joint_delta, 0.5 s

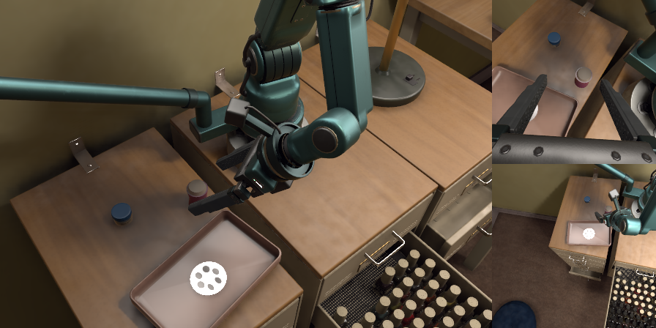R joints 6 18 134 -31 65 -21, 95 -156 95, -53 -42 -74, -61 79 -1, 80. Camera 487 -325 646, -56 32 -77, 49 87 1

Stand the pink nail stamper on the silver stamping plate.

R524552473543511537500
